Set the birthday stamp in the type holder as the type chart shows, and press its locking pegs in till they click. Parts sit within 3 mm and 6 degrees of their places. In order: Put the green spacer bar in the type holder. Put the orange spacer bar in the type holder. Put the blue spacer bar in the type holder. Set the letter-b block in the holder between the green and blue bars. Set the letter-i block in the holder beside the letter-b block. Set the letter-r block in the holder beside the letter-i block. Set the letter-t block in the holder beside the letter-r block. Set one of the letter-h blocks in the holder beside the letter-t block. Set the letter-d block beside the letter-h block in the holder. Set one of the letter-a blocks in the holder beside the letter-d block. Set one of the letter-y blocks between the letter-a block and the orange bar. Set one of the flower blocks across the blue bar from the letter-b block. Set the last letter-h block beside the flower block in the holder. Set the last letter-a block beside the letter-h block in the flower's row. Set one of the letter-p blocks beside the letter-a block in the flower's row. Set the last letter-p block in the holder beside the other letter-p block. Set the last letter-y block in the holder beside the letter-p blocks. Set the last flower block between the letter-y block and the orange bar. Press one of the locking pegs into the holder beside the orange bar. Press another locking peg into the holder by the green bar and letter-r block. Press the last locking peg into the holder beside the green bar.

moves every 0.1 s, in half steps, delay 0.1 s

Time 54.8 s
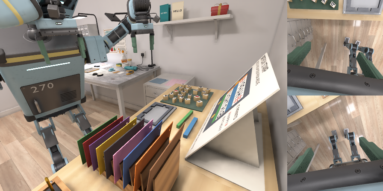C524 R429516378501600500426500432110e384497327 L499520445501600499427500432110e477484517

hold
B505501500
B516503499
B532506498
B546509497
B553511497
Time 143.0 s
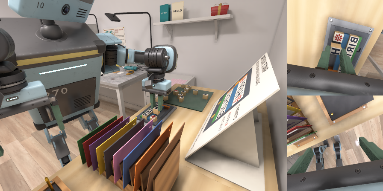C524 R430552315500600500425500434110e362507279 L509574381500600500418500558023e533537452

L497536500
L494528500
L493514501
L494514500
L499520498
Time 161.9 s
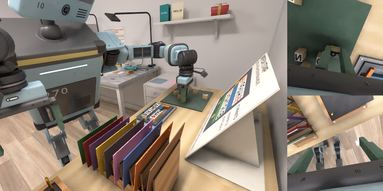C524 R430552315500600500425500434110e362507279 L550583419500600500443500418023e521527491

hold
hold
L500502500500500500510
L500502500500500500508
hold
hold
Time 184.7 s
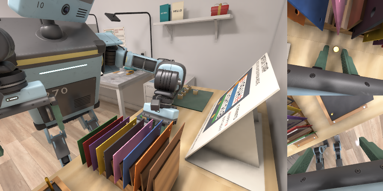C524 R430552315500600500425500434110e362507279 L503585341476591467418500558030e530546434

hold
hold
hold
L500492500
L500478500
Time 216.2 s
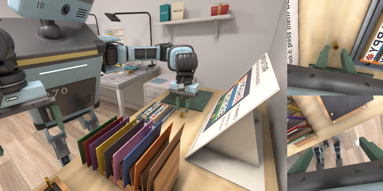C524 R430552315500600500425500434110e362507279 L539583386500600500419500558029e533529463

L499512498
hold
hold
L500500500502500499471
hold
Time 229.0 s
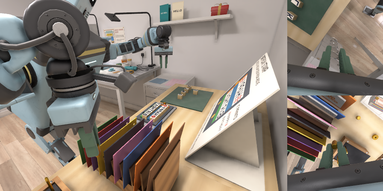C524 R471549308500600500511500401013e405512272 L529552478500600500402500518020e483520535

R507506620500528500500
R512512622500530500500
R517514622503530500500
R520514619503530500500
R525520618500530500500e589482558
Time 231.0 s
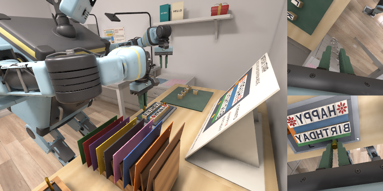C524 R494578393500600500441500419013e462518323 L529552478500600500402500518020e483520535

R497516503
R500512500
R500506500
hold
hold
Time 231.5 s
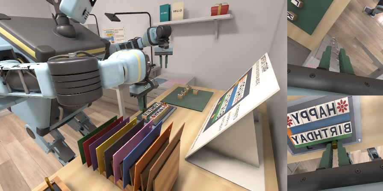C524 R494581393501600500441500419013e462519324 L529552478500600500402500518020e483520535

R500500500
R500502500
R500506500
R500510500
R500512500e500498500
R500514500
R500518500
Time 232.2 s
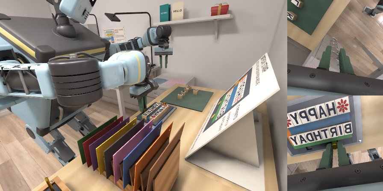C524 R494582393501600500441501419013e462519324 L529552478500600500402500518020e483520535

R500520500
R499518498
R500514500
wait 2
R500504500
R500498500
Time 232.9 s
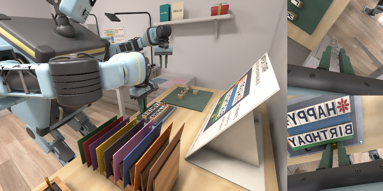C524 R494584393501600500441500419013e462520324 L529552478500600500402500518020e483520535

hold
hold
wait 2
R500498500500500500510
R500498500500500500507
hold
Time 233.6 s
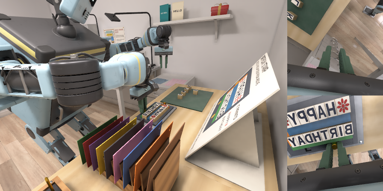C524 R494584393501600500441500419022e462520324 L529552478500600500402500518020e483520535

hold
R500484500
R500454500
R497440484500496500509
R493452458500488500500
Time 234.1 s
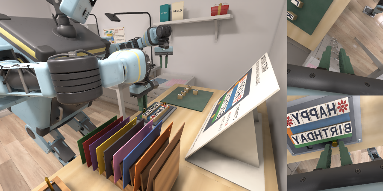C524 R494577393501600500442501419020e461516322 L529552478500600500402500518020e483520535

R490460430500482500500
R490456408500476500500e460472429
R488452400498474501500
R488450397498474501500
R487448395500472500500
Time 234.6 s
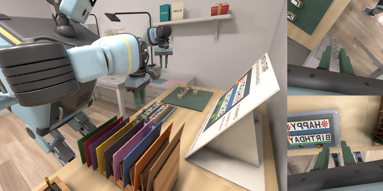C524 R491565372501600500458500409029e450510303 L529552478500600500402500518020e483520535

R487450395501472502500
R487456395500472503500e438486440
R487466393498472501500e435492442
R486476391500472500500e433498446
R486482385500470500500e430502449
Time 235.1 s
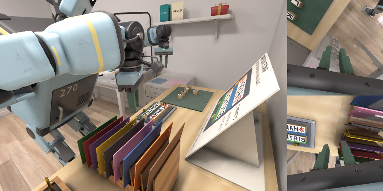C524 R488553343501600500483500401029e433508286 L529552478500600500402500518020e483520535

R488484384500470500500
R488486384498470501500
R488488387498470501500
R486488388500470500500
R485494387500470500500e446504477
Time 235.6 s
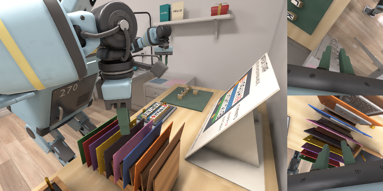C524 R485549312500600501511501401029e416510276 L529553478500600500402500518020e483520535

R486502388499470498500
R489530401499474498500
R493572427498480501500
R495600444498486501500
R495606451499488498500e477540491
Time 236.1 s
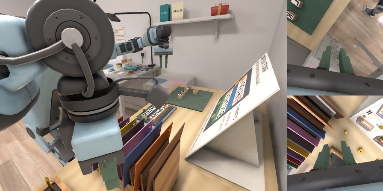C524 R482559287499600500533501406029e407517272 L529552478500600500402500518020e483520535

R495594457499490498500e485530495
R496576467500490500500e490524498
R497548479
R498522491499498498500
hold
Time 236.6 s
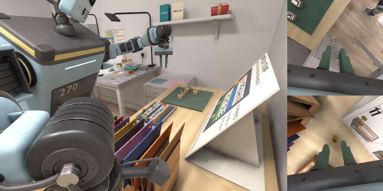C524 R481579278500600500541501409029e404523271 L529552478500600500402500518020e483520535

hold
hold
R501518502
R503536503
R501540502
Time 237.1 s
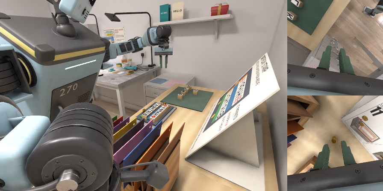C524 R481581278500600500541500409029e404524272 L529552478500600500402500518020e483520535

R500526500
R500514500
R500504500500500500471
hold
hold
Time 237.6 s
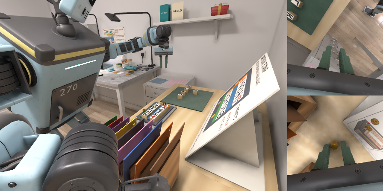C524 R481586279500600500541500409014e404526272 L529552478500600500402500518020e483520535

hold
R500498500
R500486500
R498468501
R490450513500508500500
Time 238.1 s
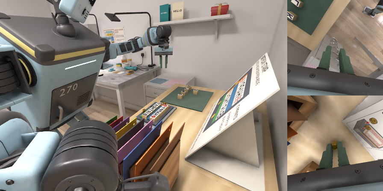C524 R481583279500600500541500409013e404524271 L529552478500600500402500518020e483520535

R482436528500516500500
R477418544500520500500e486466496
R476402555501524502500e490458498
R481388564501526502500
R486386570501526502500
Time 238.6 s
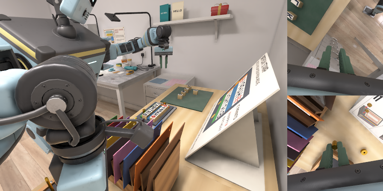C524 R475560290501600500522500403013e401516271 L529552478500600500402500518020e483521535

R492404580500528503500
R497434592500530503500
R506480605501530502500e550476518
R512516616500530500500e558484522
R517526619500530500500
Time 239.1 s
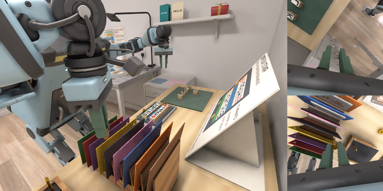C524 R475548316500600499495499400013e413508275 L529552478500600500402500518020e483520535

R522518621503528500500
R526512620503526500500
R529512617500524500500e585486554
R532522615500524500500e582486559
R534532611502522499500
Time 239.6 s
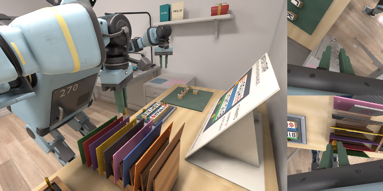C524 R482552348500600500472499404013e435506288 L529553478500600500402500518020e483520535

R535544606502520499500
R536548604500518500500
R537550605500518500500
R540546605502518499500
R541546604500518497500e558516593
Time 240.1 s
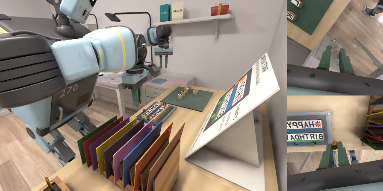C524 R492564377499600500455499411013e454510310 L529552478500600500402500518020e483520535

R541546604500516497500e552516598
R544544604502516499500e546522603
R542544601502516499500
R537536584502512499500
R528530560500508497500
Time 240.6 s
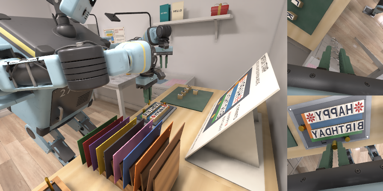C524 R502576404499600500443500418013e465516336 L529553478500600500402500518020e483520535

R516516531
R508504509500502500500
hold
hold
R499508498500500497500
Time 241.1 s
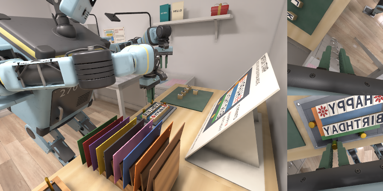C524 R504578408500600500441500419013e466518341 L529552478500600500402500518020e483520535

R500514497
R502514499
R502510499500498500500
hold
hold
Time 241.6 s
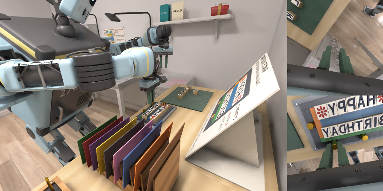C524 R504581407501600500442501419013e466519340 L529552478500600500402500518020e483520535

hold
R502502499
R503504500
R501506502
R500508500
R500512500
R500514500
